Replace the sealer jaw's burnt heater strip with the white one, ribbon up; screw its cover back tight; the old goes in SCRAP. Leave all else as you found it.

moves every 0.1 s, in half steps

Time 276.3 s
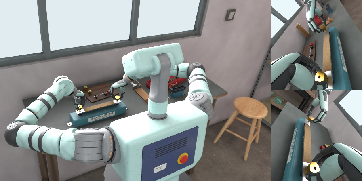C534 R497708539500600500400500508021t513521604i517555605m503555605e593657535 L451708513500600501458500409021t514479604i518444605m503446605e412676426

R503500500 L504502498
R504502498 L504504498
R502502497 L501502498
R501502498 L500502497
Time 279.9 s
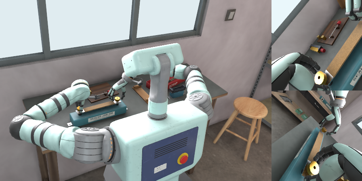C534 R497710540500600500406500465039t513513604i518565605m504566605e589662535 L452710513499600500535501406040t513487604i518434606m503434606e414674433

L500496500
R492496494 L497496508
R481494489 L492496514
R484496478 L481496513
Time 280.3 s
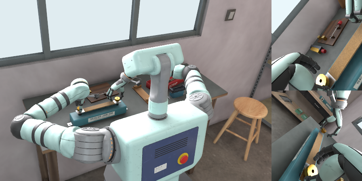C534 R495710538500600500406500465042t512510605i518565605m504566605e587662535 L450710516499600500535500406044t513490605i518434606m503434606e414674434

R489498470 L471496509
R481498472t501505500 L471498516t499494500
R468496482 L481498526t499490500
R466498500t500508500 L499498532t501488500
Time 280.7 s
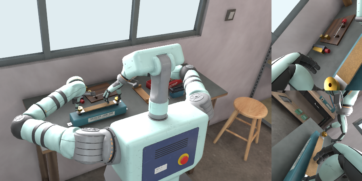C534 R490710534500600500406500465043t517509605i518565605m504566605e584662535 L446710520499600500535500406047t507493604i518434606m503434606e414674434

R471498516t497509499 L515498531t505487500
R488500531t493507499 L530498517t507490500
R504500535t492503499 L540498502t510493500
R523498526t494499500 L536496484t510499500
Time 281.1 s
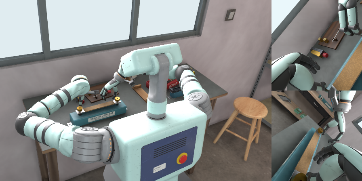C534 R487710540500600500406500465032t512520603i518565605m504566605e580663535 L451710523499600500535500406031t512477603i518434606m503434606e417675439

R535496513t496495501 L522496469t507504501
R536496494t499494501 L504498464t504507501
R530496479t501492501 L486498468t500510501
R513498468t505493501 L472498480t496510501
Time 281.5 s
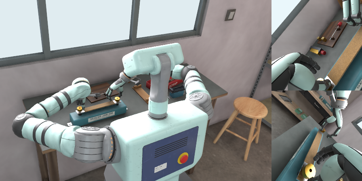C534 R495710539499600500406500465040t505513604i518565605m504566605e586662535 L451710517499600500535501406037t523483604i518434606m503434606e415674435

R500498463t507497501 L465498494t494509501
R481498469t508501501 L465500512t489504500
R468498479t507504500 L472500525t488497500
R464500499t504506500 L489500532500500500500t490489500
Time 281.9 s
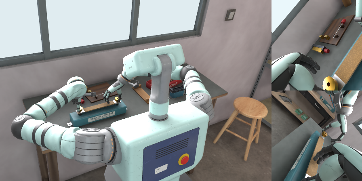C534 R491710533500600500406500465045t516507605i518565605m504566605e584662535 L446710519499600500535500406054t510500604i518434606m503434606e414674434

R468500517t500508499 L508500533t495484500
R483498530t496507499 L528498523t502483500
R503498534t493504500 L540498506t508485500
R523498529t492499500 L538496488t513491501
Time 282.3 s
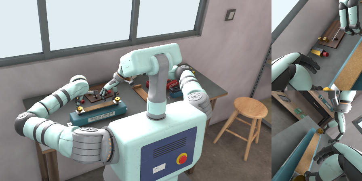C534 R486710538500600500406500465033t518519604i518565605m504566605e580663535 L449710523499600500535500406034t500480602i518434606m503434606e417675438

R536498518t493496501 L530496472
R540498499t496491501 L510498465t511507502
R534498483t499490501e527494500 L493498465t507514503
R518496481t503491501 L490498473t502520504
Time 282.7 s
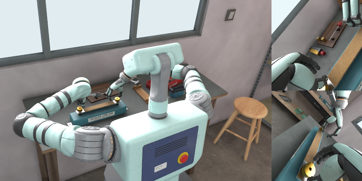C534 R495710540499600500406499465039t508514604i518565605m504566605e586662535 L452710517499600500535500406027t522474602i518434606m503434606e415675436

Rt505494501 Lt495521503
Rt504497501 Lt494517501
R498500499t504499500 Lt493511500
Rt504502500 Lt495501500
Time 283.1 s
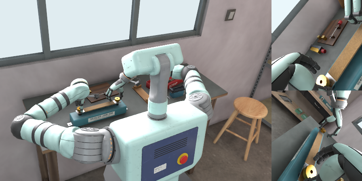C534 R494710539500600500406500465044t512508605i518565605m504566605e587662535 L451710516500600500535500406047t515494605i518434606m503434606e414675434

Rt503503500 Lt496495500
Rt502504500 Lt498493500
R501496496t502505500 L502496497t499494500
Lt500494500
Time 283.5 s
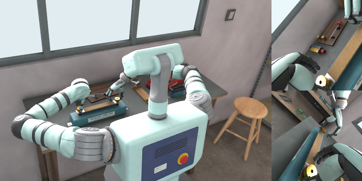C534 R494710539500600500406500465043t513510605i518565605m504566605e587662535 L451710516499600500535500406043t513490605i518434606m503434606e414675434

Rt501505500
Rt501506499 Lt500494500
Lt500493499
R498496489t500507499 L493496500
R498496476 L477496501t500493499
R489496470t501508500 L470498508t500491499
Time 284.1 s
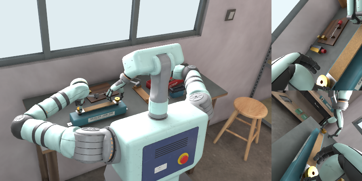C534 R495710537500600500406500465043t512510604i518565605m504566605e587662535 L450710516500600500535500406045t514492605i518434606m503434606e414675433

R475496472 L472498519t498489499
R465498487t500510500 L485498531t499485499
R467500508t498508499 L504498535t503484499
R479500522t497504499 L523496526t506488499
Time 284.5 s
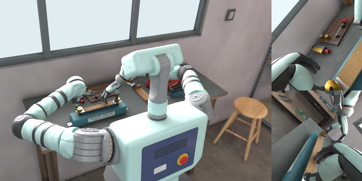C534 R489710534500600500406500465035t516517605i518565605m504566605e582662535 L446710520499600500535500406040t508486604i518434606m503434606e416675436

R495498531t497500500 L536496511t506494500
R512496528t497497500 L536496491t505499501
R526496519t497494501 L528496475t501506501
R533498506t499491501 L511496468t499508501
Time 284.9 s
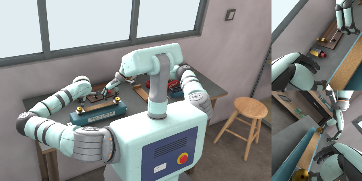C534 R489710541500600500406500465029t510523603i518565605m504566605e581663535 L452710521499600500535500406030t515476603i518434606m503434606e417675438

R534498490t501488501 L495498467t497512501
R528498475t504488501 L480498473t495513501
R512498462t507492501 L467498484t492511501
R494498464t508497501 L462498498t489506500
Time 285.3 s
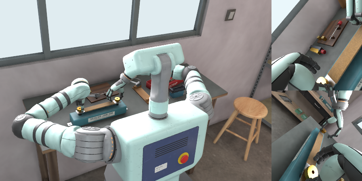C534 R495711538499600500406499465043t508510604i518565605m504566605e587663535 L451710517499600500535500406043t519489605i518434606m503434606e414675434

R475498472t506500500 L467500515t490500499
R468498489t503502500 L483500530t493495499
R470498508t501504500 L503498534t497492500
R479498519t498505500 L521496525t501491500
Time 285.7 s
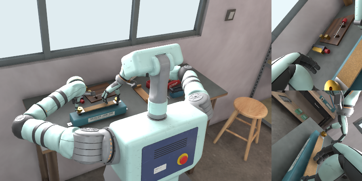C534 R488711534500600500406500465045t521507604i518565605m504566605e582663535 L446711521499600500535500406049t503495603i518434606m503434606e416675436

R491498530t494506500 L533496512t507490501
R499498536t490504500 L540498506t511492501
R501498533 L540498509t515497502
R513498527t490496500 L541498498t516502502
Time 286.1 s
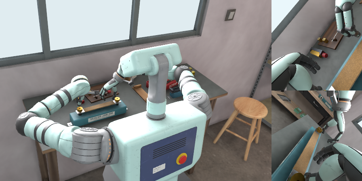C534 R486711541500600500406500465036t515516604i518565605m504566605e579664535 L451711524500600500534500406033t504479603i518434606m503434606e418675440

R534496522t496497500 L534498470t513506502
R546496504t499498500 L512496452t503505501
R550498475t502499500e550492499 L480498446t499504501
R538498468 L472498457t498502500
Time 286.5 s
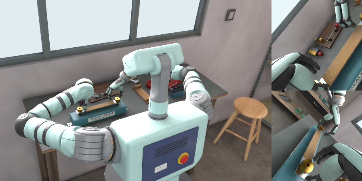C534 R495711542499600500406499465039t512514604i518565605m504566605e587663535 L454711516499600500535501406039t514486605i518434606m503434606e415675435

R517498483 L485498479
hold
Lt499500500
L501498498
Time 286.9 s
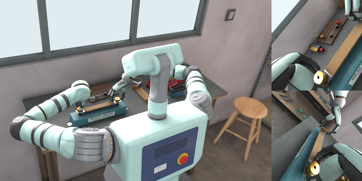C534 R497711540500600500406500465039t513514604i518565605m504566605e589663535 L452711513500600500535500406040t513487605i518434606m503434606e414675433

R496496495 L499496502
R485494489 L493494513
R482494484 L484494516
R488496476 L473496510
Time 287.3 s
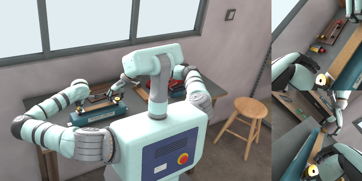C534 R495711539500600500406500465040t513512604i518565605m504566605e587662535 L451711515499600500535500406041t513488605i518434606m503434606e414675434

R487496471 L472498512
R477496474t501505500 L475498521t497493500
R467498488t500506500 L485498528t494487499
R464498506t499507500 L497498532t493480499
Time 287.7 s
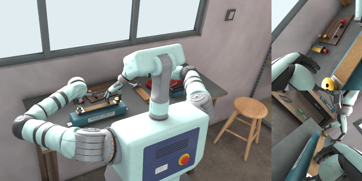C534 R491710533500600500406500465043t516509605i518565605m504566605e584663535 L447711519500600500535500406058t517505604i518434606m503434606e415675435

R472500522t497507500 L511498530t493474499
R485502534t495506500 L518498523t495468498
R502502538t494502500 L523498512t498464497
R519502536t494499500 L523498499t503462496
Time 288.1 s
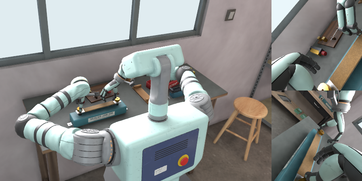C534 R487710538500600500406500465032t515521604i518565605m504566605e579664535 L451711520500600500535500406057t505503603i518434606m503434606e417676438

R531502522t495494500 L513498489t507461495
R539502504t497490501 L498496482t509463494
R535502486t501487501 L495496477t509466493
R523500472t505486502 L499496474t508469493
